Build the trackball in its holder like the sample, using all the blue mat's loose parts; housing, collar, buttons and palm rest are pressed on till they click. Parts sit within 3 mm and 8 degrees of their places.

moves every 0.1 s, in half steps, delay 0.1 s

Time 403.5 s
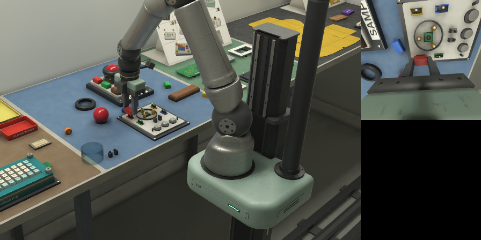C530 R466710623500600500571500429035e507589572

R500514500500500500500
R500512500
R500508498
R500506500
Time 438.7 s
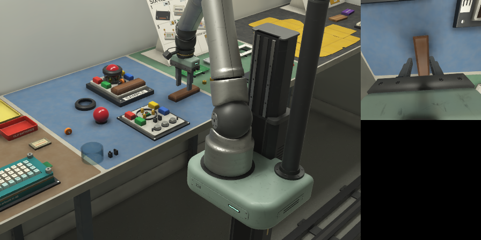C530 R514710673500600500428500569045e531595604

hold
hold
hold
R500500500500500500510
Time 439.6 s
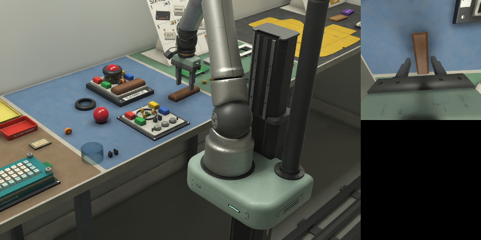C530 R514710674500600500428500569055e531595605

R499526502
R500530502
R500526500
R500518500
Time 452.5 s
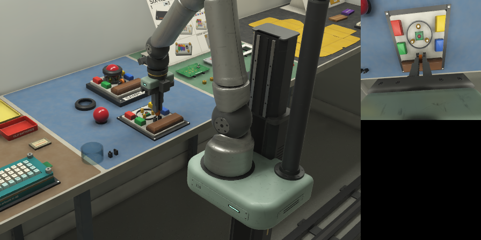C530 R490705618500600500571500570008e530582569

R500502500
R500506500
R500510500
R502514500
R502514500
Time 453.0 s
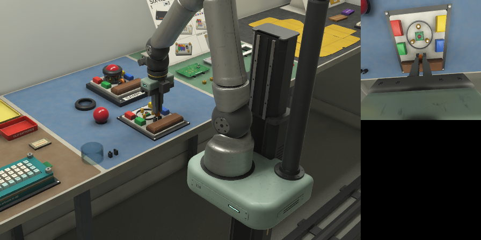C530 R490707618500600500571500570008e529582570

R500510500
R500506500
R500506500
R500508500
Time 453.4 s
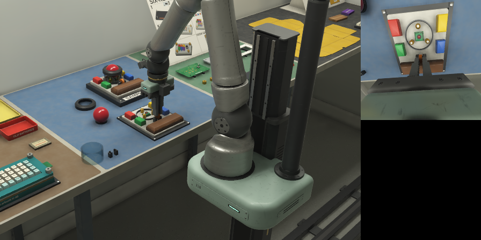C530 R490709618500600500571500570008e528583571

R500508500
R500508500
hold
hold
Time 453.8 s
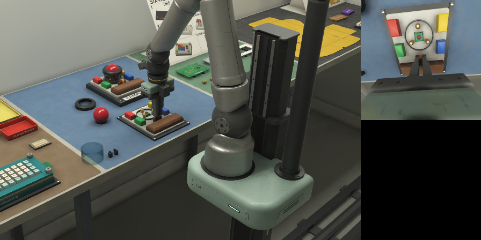C530 R490710618500600500571500570008e527583571

hold
R498500499
R498496499
R500494498
hold
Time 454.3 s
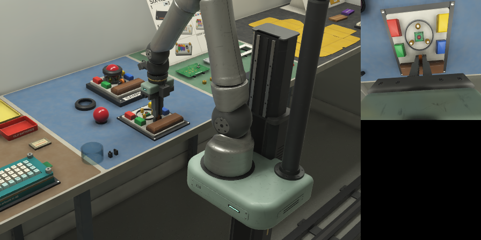C530 R490710618500600500571500570008e527583571

R500502500
R498506500
R500506500
R500506500
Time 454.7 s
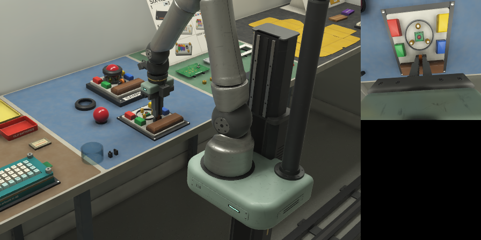C530 R490710618500600500571500570008e527583571

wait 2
R500500500
R500496500
R500494500
hold
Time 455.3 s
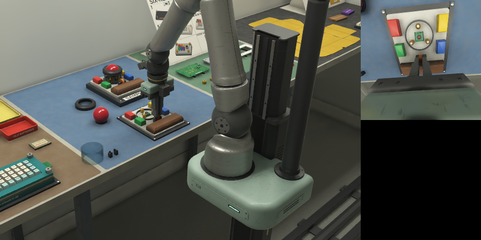C530 R490709618500600500571500570008e527583571

R500502500
R500506500
R500508500
R500506500
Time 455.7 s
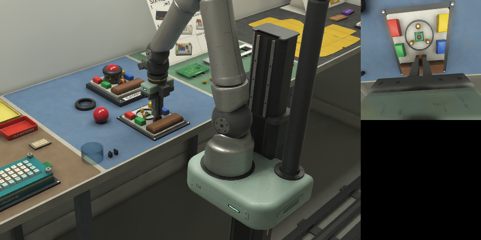C530 R490710618500600500571500570008e527583571

R500506500
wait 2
R500500500
R500496500
R500494500
hold
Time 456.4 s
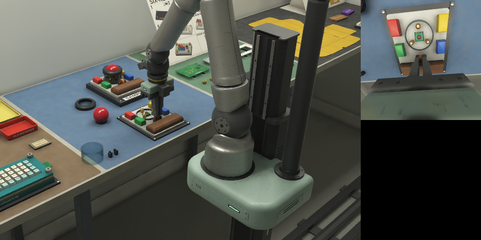C530 R490709618500600500571500570008e527583571

R500500500
R500504500
R500506500
R500506500
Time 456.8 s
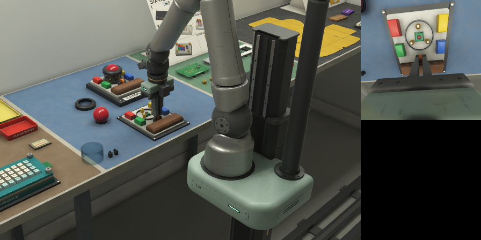C530 R490710618500600500571500570008e527583571

R500504500
R500506500
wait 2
R502504501
R502502501
hold
